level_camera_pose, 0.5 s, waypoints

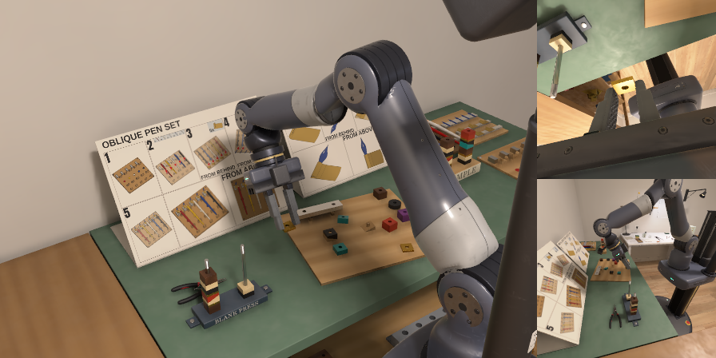R 6 707 988, 24 85 -47, 90 -1 44, 25. Base. Camera 876, -2 52 85, 100 4 0
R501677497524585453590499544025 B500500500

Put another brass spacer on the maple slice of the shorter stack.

R479676487528585455585499552000
